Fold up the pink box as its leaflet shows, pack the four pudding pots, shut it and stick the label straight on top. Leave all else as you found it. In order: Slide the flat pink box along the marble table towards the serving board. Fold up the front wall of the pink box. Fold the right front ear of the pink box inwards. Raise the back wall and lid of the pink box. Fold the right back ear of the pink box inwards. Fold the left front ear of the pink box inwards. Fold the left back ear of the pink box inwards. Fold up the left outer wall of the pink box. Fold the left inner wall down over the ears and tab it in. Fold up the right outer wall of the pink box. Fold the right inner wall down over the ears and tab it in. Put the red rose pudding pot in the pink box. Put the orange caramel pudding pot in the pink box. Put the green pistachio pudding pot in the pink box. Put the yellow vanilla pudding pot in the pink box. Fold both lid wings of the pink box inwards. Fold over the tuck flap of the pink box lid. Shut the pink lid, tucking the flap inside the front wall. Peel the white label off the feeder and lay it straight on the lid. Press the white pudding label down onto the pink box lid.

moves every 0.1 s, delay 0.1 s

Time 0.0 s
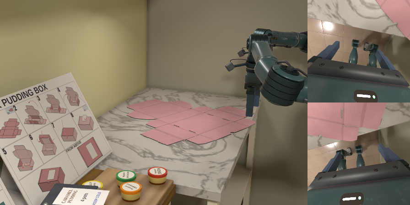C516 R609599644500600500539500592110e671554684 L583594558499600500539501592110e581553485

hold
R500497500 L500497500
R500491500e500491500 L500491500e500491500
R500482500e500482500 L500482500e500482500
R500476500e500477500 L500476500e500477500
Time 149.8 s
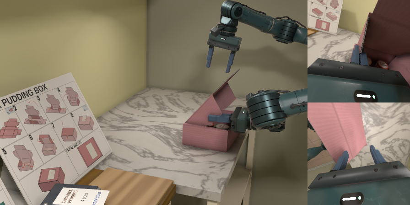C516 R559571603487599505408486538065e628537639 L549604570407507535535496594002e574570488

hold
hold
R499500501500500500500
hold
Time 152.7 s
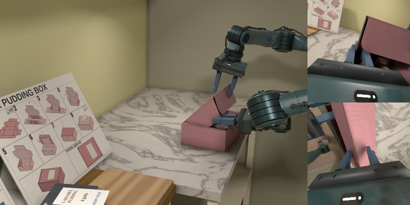C516 R564591597482598509410480540045e629547643 L557604566407509536535497593021e574571486

L513498484499509499500e503500468
L488501485497513498500
R498502501 L473502485496516497500
L470502488496517497496
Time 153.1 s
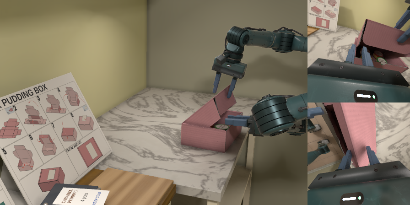C516 R564592597482598509411480540045e629547643 L560603560413512549549498587021e576566469

L473504495496517497500
L478505503495517496500
L483505513495517496496e503481489
L487506520496517496500
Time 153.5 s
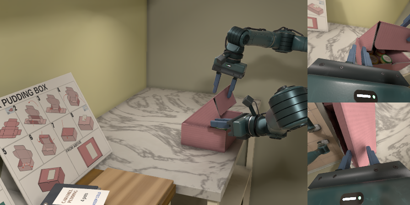C516 R564592597481598509411480540045e629547643 L550604558429520567569500572013e580556456

L490507523496517496497
L491508521496515497500
L493512515498509498497
L496516509
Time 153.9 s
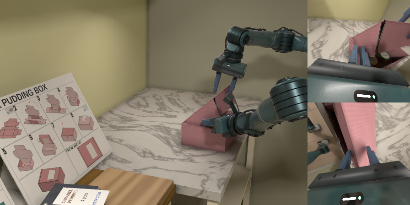C516 R564592597481598509411479540045e629547643 L545607567447527580583500555005e579555459

L499512504500501499497
L500507501
hold
L501507500498500499500
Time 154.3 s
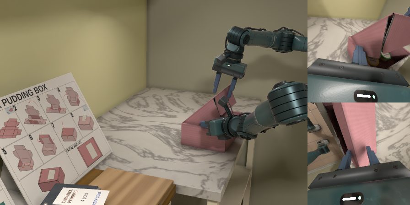C516 R564592597481598509411479540045e629547643 L544610568448526581584500554000e578558460

hold
hold
R499510498503502506500 L501507501
R501518494505503511500 L501507502
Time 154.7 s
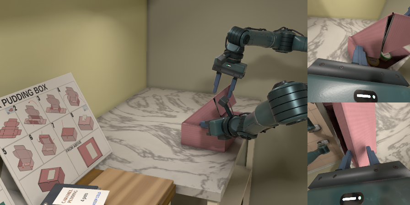C516 R564592597480598509411478540045e629548643 L544610568448526581584501554000e578557460

R502522491506502513500
R503522492507502514500
R502522492506501514500
R501522492505500512503
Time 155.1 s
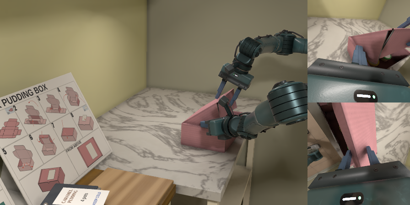C516 R567600595462590520419457540045e631551645 L544610568447526581584501554000e578557460

R500521493503499509500
R500518494502499506500e500506500
R498512495
R498508495499499500513 L501506501
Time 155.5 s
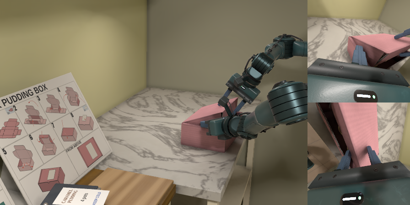C516 R568606593451583526425445537049e630554644 L544610568447526581584501555000e578557460

R502506494497498497500 L496496497499502499500e501492496
R508505495497499495519 L491484491499504499500e505486487
R513507493496500492500 L488470477e512481473
R515513492495500489510 L490467464499501501535e521479463
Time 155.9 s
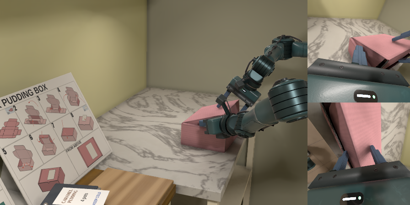C516 R570607591455586522423449538074e630554644 L541605565450527582586500552000e581552454

R512519493493500487500 L486475456495499503500
R509520495492500486500 L481484454491497507500
R507524496494500489500 L477491456489495510500e521489474
R504518498497500494500 L477497458487495511500e518495480
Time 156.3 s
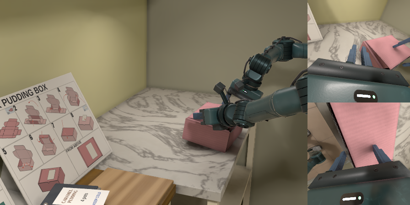C516 R574614589471595514415467542080e630558644 L535595546446531578584511554025e591545440

R502514499 L477499459486494511500e516497483
R502513500 L476500459486494511500e515498485
R502512500 L476501459486494512500e514501487
R502508500 L475501459486495512500e515504486
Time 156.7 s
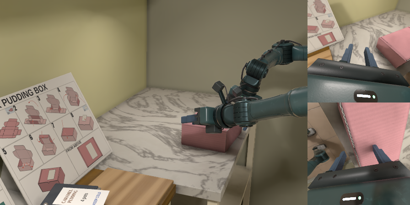C516 R575617588471595514415468542081e630560644 L526594528434536567575535556035e598544433

R502491501 L475500459486495511500e514507488
R501472503499500496496 L476499460486494511500e514510487
R495461514498500496500 L478498460486494512500e513510489
R490465527497500495496 L478498459486495512500e511508491
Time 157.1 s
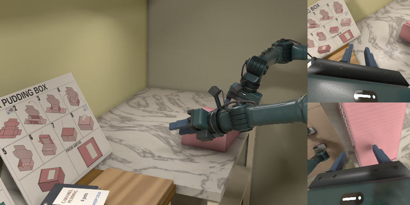C516 R575609589474596513414471542077e631554645 L516594511424537553563558552035e604548428

R486476537497500494500 L476499459486495512500e509508493
R484484541497500494496 L477499459486494512500e507506494
R484487542496500494500 L477498458486494512500e505504496
R484487542496500494496 L477496459487494512500e504503497
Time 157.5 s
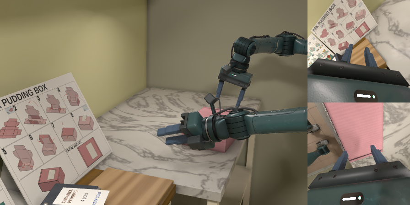C516 R568600605482598509412480543069e635551650 L507594492414532539548577542035e608551425

R484487543497500493500 L477497459487494511500
R485488540498500494496 L478498459486494511500
R491492524499500497500 L478497459486495512500
R497498508500500499496 L478497459487495512500
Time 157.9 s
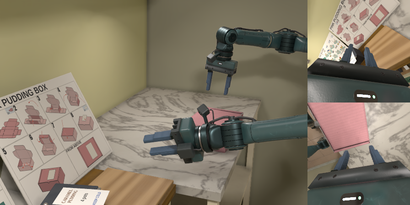C516 R561594622492600504411491544061e634549649 L497592474406524526531591527035e609552425

L478497460487494512500
R500500500500500500496 L478497460487494512500
L478496461486495511500
R500500500500500500496 L480496463487495511500
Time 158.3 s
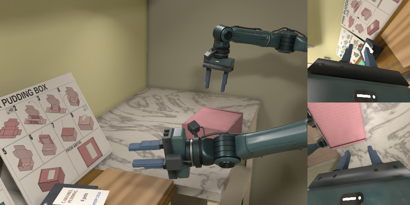C516 R561594623492600504411492544053e634549649 L488591456402512514513599509035e606554427

L488498477492496507500
R500501500500500500496 L496500492
hold
R500500500500500500496 L500500500500500500500
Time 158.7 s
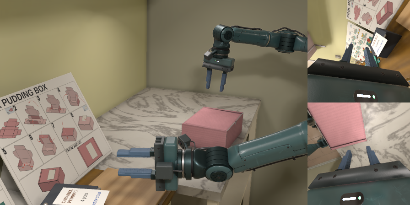C516 R561594623492600504411491544045e634549649 L484590448401505509505600500035e604554428

hold
R500500500500500500496
hold
R500500500500500500496
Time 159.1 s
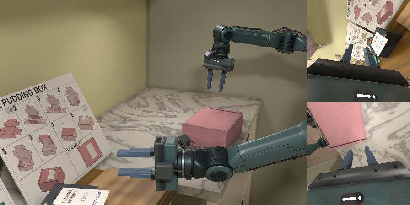C516 R561594623492600504411491544037e634549649 L484590448401505509505600500035e604554428

hold
R501499500500500500496
hold
R500500500500500500496
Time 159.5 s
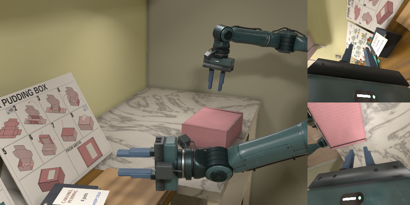C516 R561594623492600504411491544029e635549650 L484590448401505510505600500035e604554428

hold
R500500500500500500496
R500500500
R500500500500500500496
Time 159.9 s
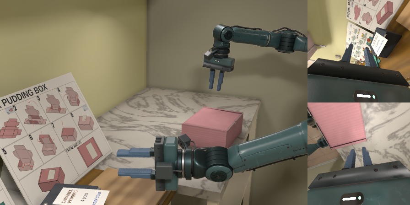C516 R561594623492600504411491544021e634549649 L484590448401505510505600500035e604554428

hold
R500500500500500500496
hold
R500500500500500500497
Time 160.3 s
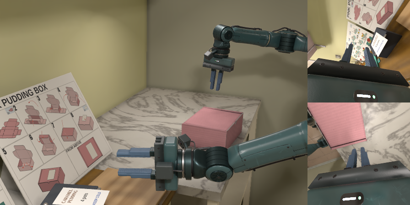C516 R561594623492600504411491544013e634549649 L484590448401505510505600500035e604554428

hold
R500500500500500500497
hold
R500500500500500500497
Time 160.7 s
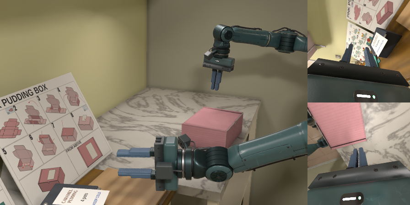C516 R561594623492600504411491544003e634549649 L484590448401505510505600500035e604554428

L500508500500500500497
L499529500
L496547500e478511519
L493550500
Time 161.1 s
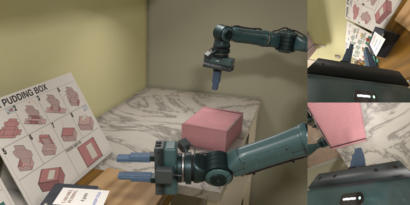C516 R561594623492600504411491544000e634548649 L484598448401505510505600500032e599557432

L489539502
L485525502
L481511502
L481504502
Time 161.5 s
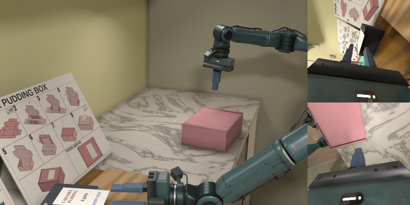C516 R561594623492600504411491544000e634548649 L478613449401505510505600499032e590564442

L485500502
L492500501
hold
hold
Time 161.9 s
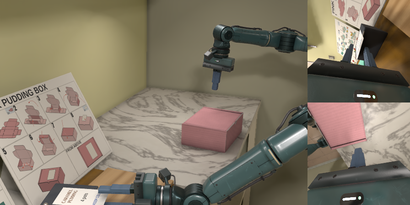C516 R561594623492600504411491544000e634548649 L473613449401505510505600499032e588566446

L500499500500500500497
hold
L500500500500500500497
hold
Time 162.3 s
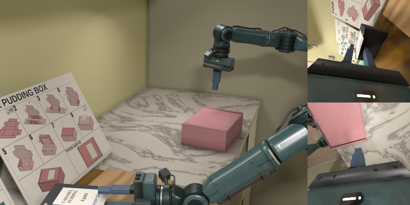C516 R561594623492600504411491544000e634548649 L473613449401505510505600499026e588566446

L500500500500500500497
hold
L500500500500500500497
hold
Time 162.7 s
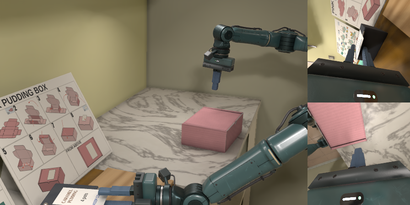C516 R561594623492600504411491544000e634548649 L473613449401505510505600499020e588566446

L500500500500500500497
hold
L500500500500500500497
hold
